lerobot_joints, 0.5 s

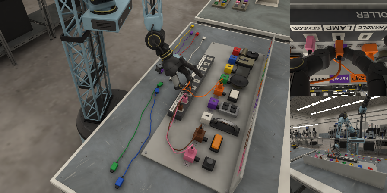R joints 42 38 -3 127 -45 -29 -66, 584 -395 91, 61 -16 -78, 32 94 6, 8, tips 0 -16 175, 30 91 178, 0 15 177, -30 91 178. Torso joints 634. Base. Camera 528 -1200 773, -13 71 -69, 98 18 0
{"j1.pos": 42.2, "j2.pos": 38.0, "j3.pos": -3.0, "j4.pos": 127.5, "j5.pos": -45.3, "j6.pos": -28.6, "j7.pos": -65.6, "grip.pos": 5, "thumb_x.pos": 0.0, "thumb_y.pos": -15.9, "thumb_z.pos": 174.5, "index_x.pos": 30.3, "index_y.pos": 90.8, "index_z.pos": 177.9, "middle_x.pos": 0.0, "middle_y.pos": 15.0, "middle_z.pos": 177.5, "ring_x.pos": -30.3, "ring_y.pos": 91.2, "ring_z.pos": 177.8, "t1.pos": 634.1, "forward.pos": 0.0, "left.pos": 0.0, "turn_left.pos": 0.0}

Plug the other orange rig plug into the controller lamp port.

{"j1.pos": 42.9, "j2.pos": 37.5, "j3.pos": -2.8, "j4.pos": 129.4, "j5.pos": -44.0, "j6.pos": -29.7, "j7.pos": -67.8, "grip.pos": 0, "thumb_x.pos": 0.0, "thumb_y.pos": 0.3, "thumb_z.pos": 167.6, "index_x.pos": 30.3, "index_y.pos": 94.7, "index_z.pos": 176.7, "middle_x.pos": 0.0, "middle_y.pos": -12.0, "middle_z.pos": 164.1, "ring_x.pos": -30.3, "ring_y.pos": 94.6, "ring_z.pos": 176.3, "t1.pos": 634.1, "forward.pos": 0.0, "left.pos": 0.0, "turn_left.pos": 0.0}
